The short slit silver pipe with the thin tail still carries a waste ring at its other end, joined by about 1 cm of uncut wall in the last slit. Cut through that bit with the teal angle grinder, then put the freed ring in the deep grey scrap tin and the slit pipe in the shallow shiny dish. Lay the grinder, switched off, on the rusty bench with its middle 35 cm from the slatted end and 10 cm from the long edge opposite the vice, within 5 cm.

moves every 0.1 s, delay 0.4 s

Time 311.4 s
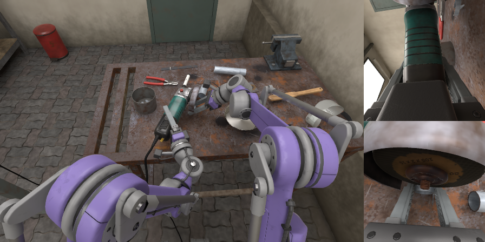C553 R508664390433572518528502596035e545572288 L483642368463500593496600498059e473565269

L501497500503500498500
L501498500
hold
hold
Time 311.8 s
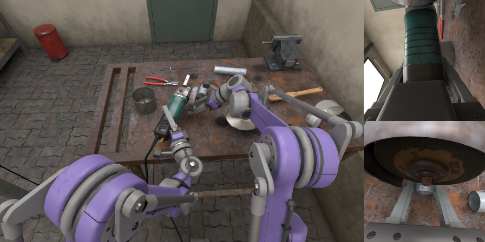C553 R508664390433572518528502596035e545572288 L482642368463500593497600499059e473565269

hold
hold
hold
hold
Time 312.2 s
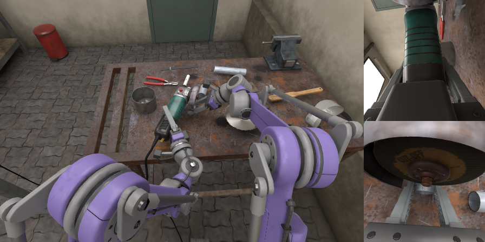C553 R508664390433572518528502596035e545572288 L483642368463499593497600499059e473565269

L500497500502500498500
hold
hold
hold
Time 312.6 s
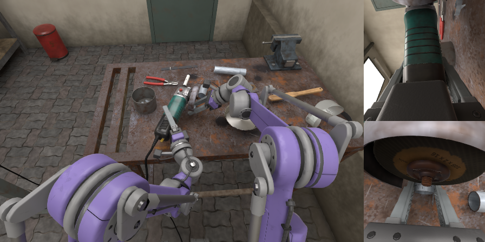C553 R508664390433572518528502596035e545572288 L483642368463499593497600500059e473565269

hold
hold
hold
hold
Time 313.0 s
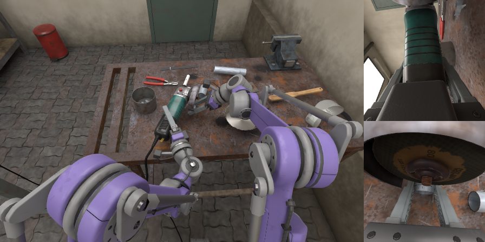C553 R508664390433572518528502596035e545572288 L482642368463499593497600500059e473565269

hold
hold
hold
hold
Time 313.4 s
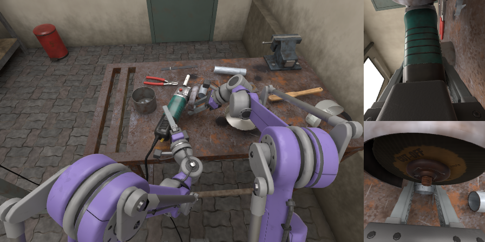C553 R508664390433572518528502596035e545572288 L483642368463499593497600500059e473565269

hold
hold
hold
L497495501
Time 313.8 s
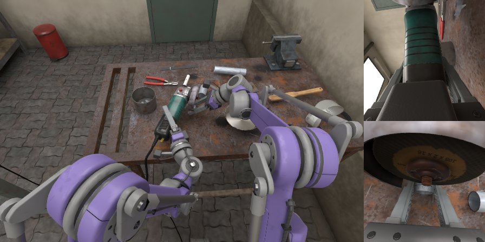C553 R508664390433572518528502596035e545572288 L482642368463499593497600500059e473565269

L494493503
L492493506
L491495510
L492497509
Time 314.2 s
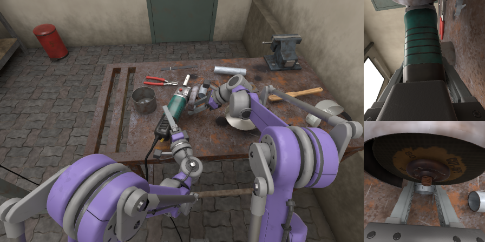C553 R508664390433572518528502596035e545572288 L482642368463499593497600500059e473565269

L495498505
R500504501
L500497500
L500497500
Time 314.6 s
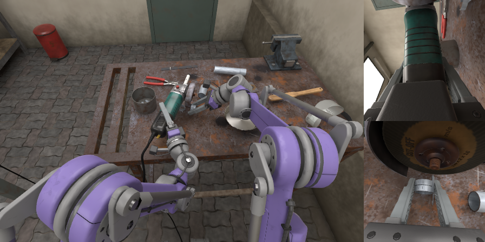C553 R508664390433572518528502596035e545572288 L479640372463499593498600500059e471564268

hold
hold
hold
hold
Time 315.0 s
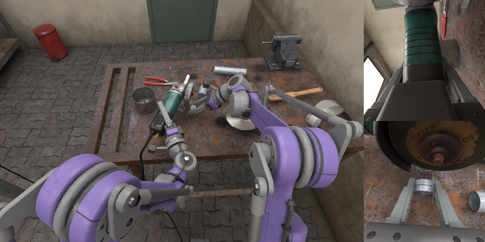C553 R508664390433572518528502596035e545572288 L478640372463499593497600500059e471565269

hold
hold
hold
hold
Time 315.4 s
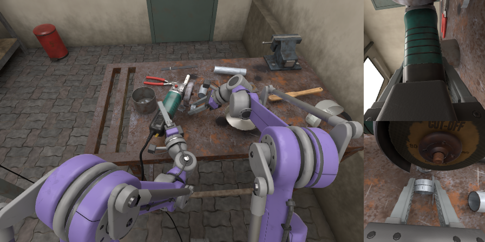C553 R508664390433572518528502596035e545572288 L478640372463499593497600500059e471565269

hold
hold
hold
hold
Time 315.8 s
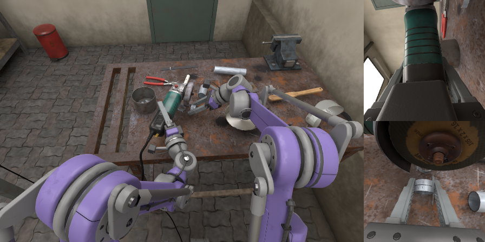C553 R508664390433572518528502596035e545572288 L478640372463499593497600500059e471565269

hold
hold
hold
hold
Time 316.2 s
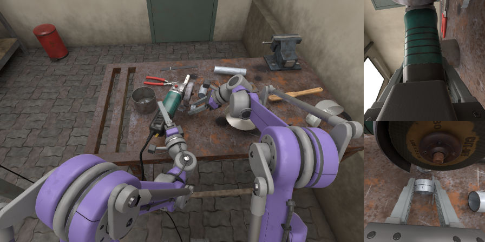C553 R508664390433572518528502596035e545572288 L478640372463499593497600500059e471565269

hold
hold
hold
hold
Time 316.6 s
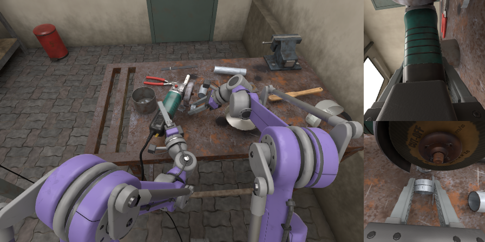C553 R508664390433572518528502596035e545572288 L478640372463499593497600500059e471565269

hold
hold
hold
hold
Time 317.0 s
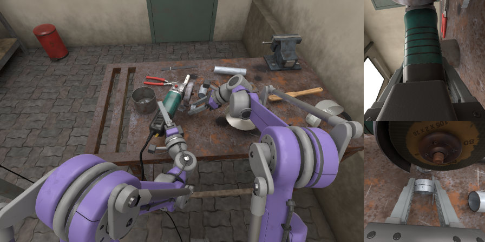C553 R508664390433572518528502596035e545572288 L478640372463499593497600500059e471565269

hold
hold
hold
hold
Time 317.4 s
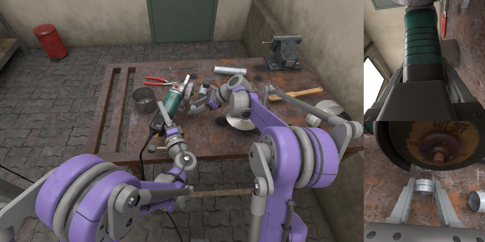C553 R508664390433572518528502596035e545572288 L478640372463499593497600500059e471565269

hold
hold
hold
hold
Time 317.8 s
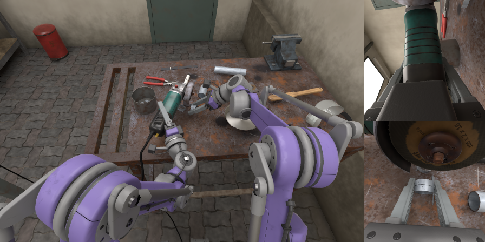C553 R508664390433572518528502596035e545572288 L478640372463499593497600500059e471565269

hold
hold
hold
hold
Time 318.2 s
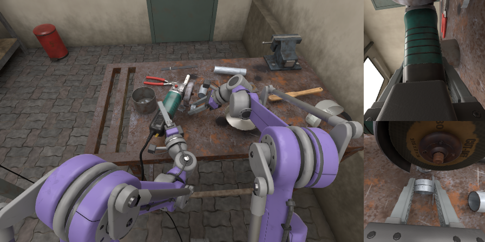C553 R508664390433572518528502596035e545572288 L478640372463499593497600500059e471565269

hold
hold
hold
hold
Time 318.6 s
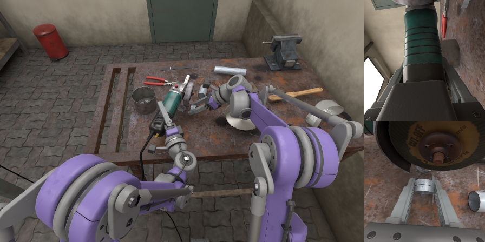C553 R508664390433572518528502596035e545572288 L478640372463499593497600500059e471565269

hold
hold
hold
hold
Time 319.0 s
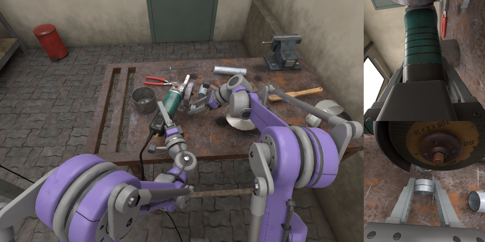C553 R508664390433572518528502596035e545572288 L478640372463499593497600500059e471565269

hold
hold
hold
hold
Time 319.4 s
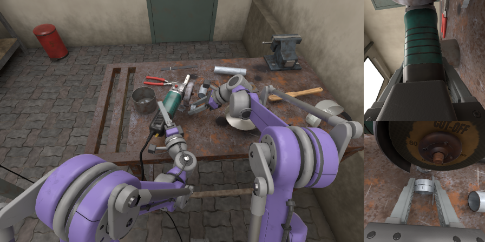C553 R508664390433572518528502596035e545572288 L478640372463499593497600500059e471565269

hold
hold
hold
hold
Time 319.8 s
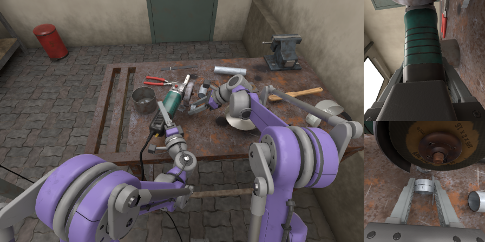C553 R508664390433572518528502596035e545572288 L478640372463499593497600500059e471565269

hold
hold
hold
hold
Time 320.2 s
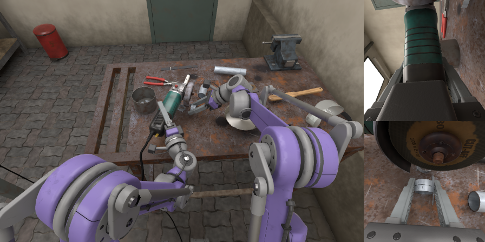C553 R508664390433572518528502596035e545572288 L478640372463499593497600500059e471565269

hold
hold
hold
hold
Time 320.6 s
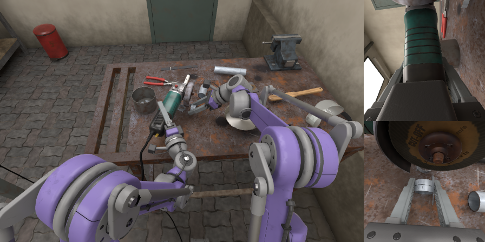C553 R508664390433572518528502596035e545572288 L478640372463499593497600500059e471565269

hold
hold
hold
hold
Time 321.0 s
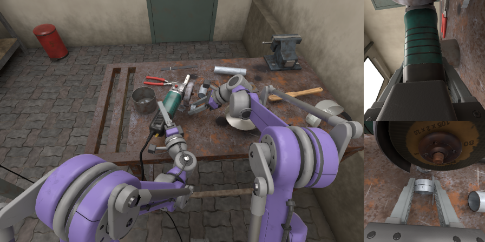C553 R508664390433572518528502596035e545572288 L478640372463499593497600500059e471565269

L497495494503499496500
L493493489504497493500
L493494486505494490500
L494497486507491487500
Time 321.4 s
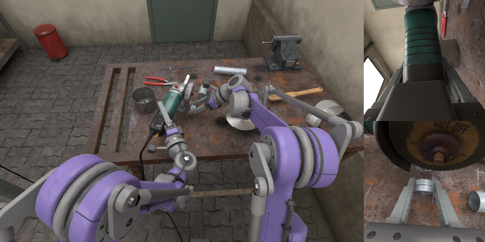C553 R508664390433572518528502596035e545572288 L478640372463499593497600500059e471565269

L495498487507490486500
L495499488507490486500
L495499488508490486500
L496499488508491486500
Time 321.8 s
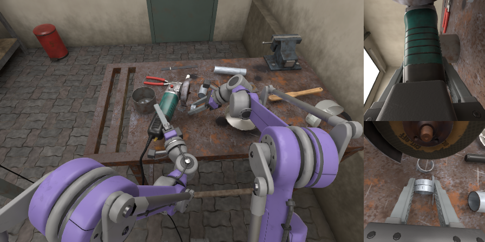C553 R508664390433572518528502596035e545572288 L475639367456499590508600504059e470563267

L497500489507491486500
L498499490508491486500
L498499491508490486500
L498500491508490486500
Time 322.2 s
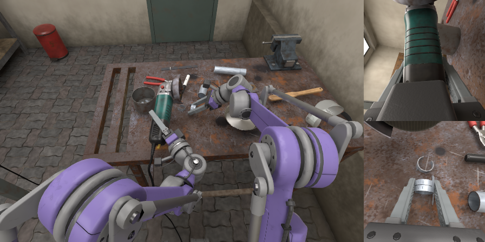C553 R508664390433572518528502596035e545572288 L473640362442502582526595516059e472564267

L499500492508491487500
L499499492508491487500
L500499493508490487500
L501500494508490487500
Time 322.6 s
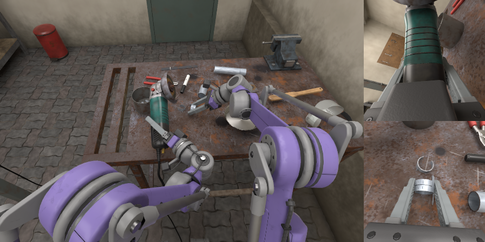C553 R508664390433572518528502596035e545572288 L471641356430509571543585531059e473563265

L501500495508491487500
L501500496508491487500
L501501496508491488500
L502503497508491488500
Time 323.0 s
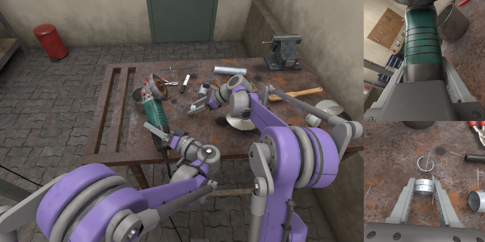C553 R508664390433572518528502596035e545572288 L471642353423517561551574544059e473563264

R500502500 L503504498508491489500
R500499499500500500515 L503504499508491489500
L503505499508491488500
R500499499 L503505499508491488500
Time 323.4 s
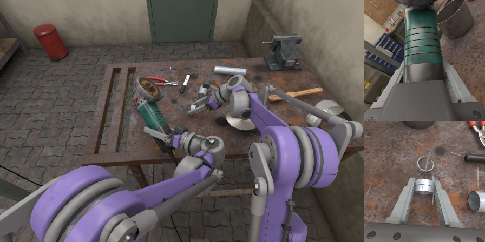C553 R508664390433572518528502596035e545572288 L471644351419528551557558559059e473562263

L503505500508491489500
R501498499 L504506500507491489500
R504492499 L504507501507491489500
R506485497 L504507502508491490500
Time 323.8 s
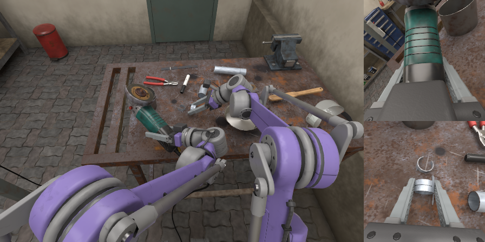C554 R514667390433572517528502596050e550575288 L478651350419542540556538574059e478565263

R507481496 L504508502508491490500
R508481496501500500460 L505508503508491490500
R511483493501500500460 L505508503507491490500
R514485489500500500460 L504509503507491491500
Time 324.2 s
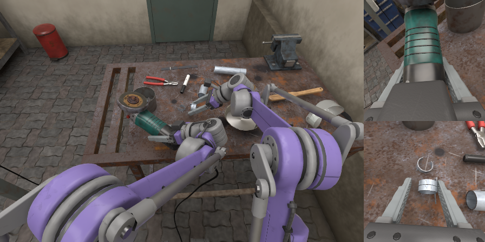C553 R509661389433572518528502596050e545571287 L474652351422554533551523583059e472562263

R516485485500500500460 L503511503506493494500
R516486482500500500467 L502512503504496497500
R517487481 L502508501502498500500
R516488480 L501503500
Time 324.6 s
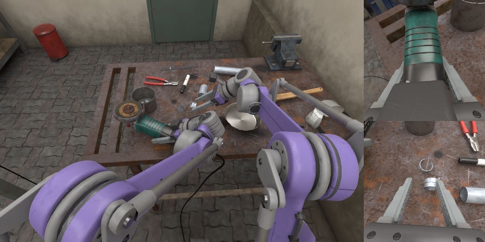C553 R514653387433572518528501596040e546568282 L475657352429565527540506591059e471563265

R513490479500500501500
R509492478 L499500499500499500513
R505494477500500501500
R501497477501501502500 L499498500500500501500
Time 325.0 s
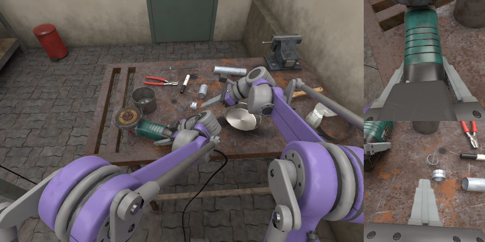C553 R521648379433572518528502596000e547563275 L476663354432569525535500594059e472564267

R498500476501501503500 L496500502499500498500
R495501475501501503500 L490501504498500493500
R491502475501501503500 L488501504496500488500
R489503474501501503500 L488501504494500485500
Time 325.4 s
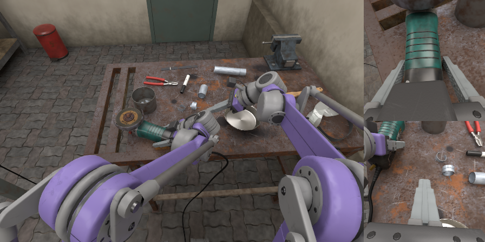C554 R529648370432571519528502596000e552563268 L481667354433570524534500594072e477568268

R489504474501501503500 L490500504494500485500
R490504474501501503500 L492500503495500486500
R490504474502501504500 L494501502496500488500
R489504474502501504500 L495501502497500491460
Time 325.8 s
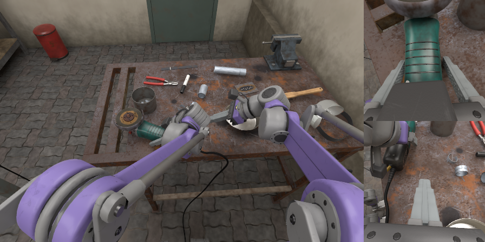C554 R527648359429567522530501595000e551559259 L477667356442579521534500594072e474566266

R489504474501501503500 L498500501499500495460
R489504474501501503500 L500500500500500498460
R490504474501501504500 L500500500500500500490
R490504476501501503500 L500500500500500500490
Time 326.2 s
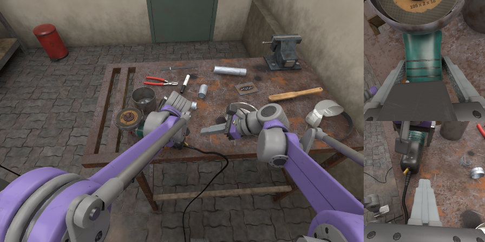C553 R517647347426563525532500595000e543554250 L468664357459590514534500594072e463560263

R494502485501501502500 L500500500500500500490
hold
hold
hold
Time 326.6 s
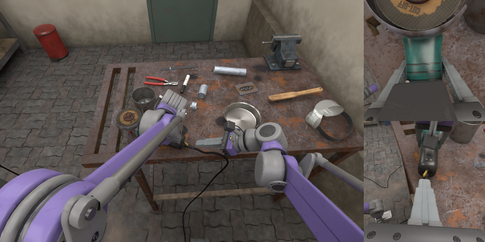C553 R512649336423558527534500594000e541553242 L468664357462591514534500594061e462560262

hold
hold
hold
hold
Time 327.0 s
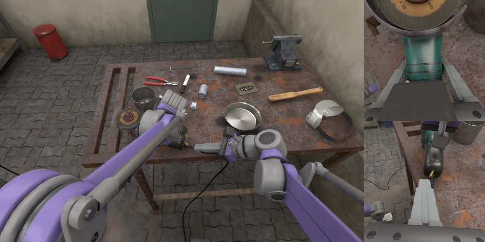C554 R516652334423557528534500594000e547556239 L473667357462591514534500594061e467563262

R500501501
hold
hold
hold
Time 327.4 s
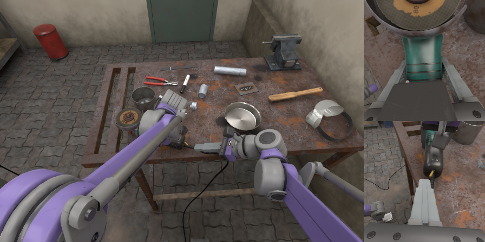C553 R511649334423557528534500594000e541553239 L468664357462591514534500594061e462560262

hold
hold
hold
hold
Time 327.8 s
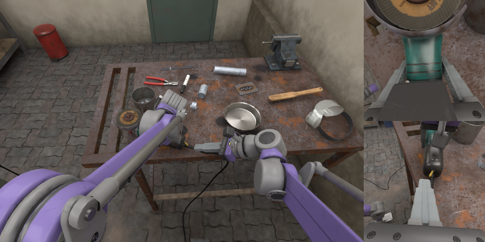C553 R511649334423557528534500594000e541553239 L468664357462591514534500594061e462560262

hold
hold
hold
hold
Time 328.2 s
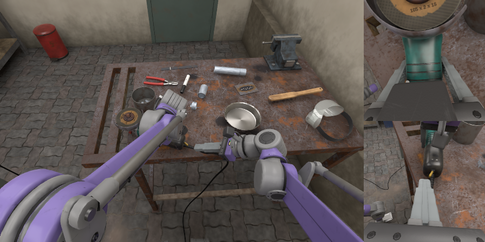C553 R511649334423557528534500594000e541553239 L468664357462591514534500594061e462560262

hold
hold
hold
hold
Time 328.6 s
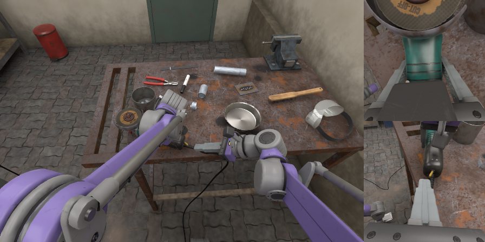C553 R511649334423557528534500594000e541553239 L468664357462591514534500594061e462560262

hold
hold
hold
hold
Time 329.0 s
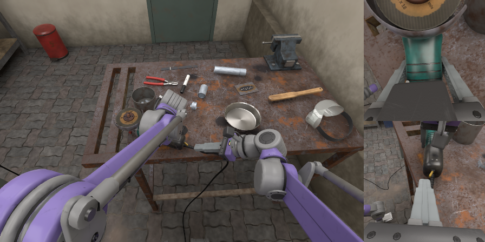C553 R511649334423557528534500594000e541553239 L468664357462591514534500594061e462560262

hold
hold
hold
hold
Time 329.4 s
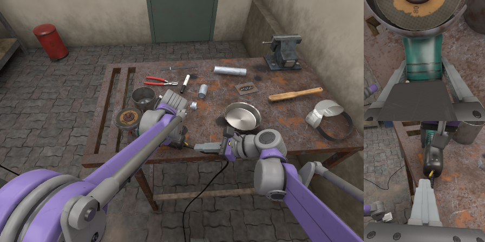C553 R511649334423557528534500594000e541553239 L468664357462591514534500594061e462560262

hold
hold
hold
hold
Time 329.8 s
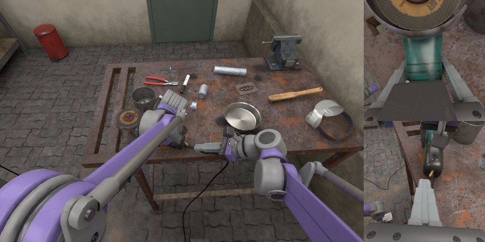C553 R511649334423557528534500594000e541553239 L468664357462591514534500594061e462560262

hold
hold
hold
hold
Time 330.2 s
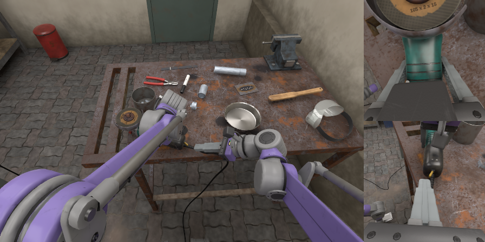C553 R511649334423557528534500594000e541553239 L468664357462591514534500594061e462560262

hold
hold
hold
hold
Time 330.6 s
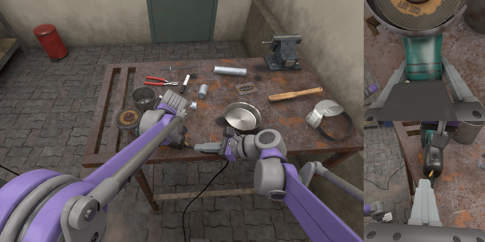C553 R511649334423557528534500594000e541553239 L468664357462591514534500594061e462560262

hold
hold
hold
hold
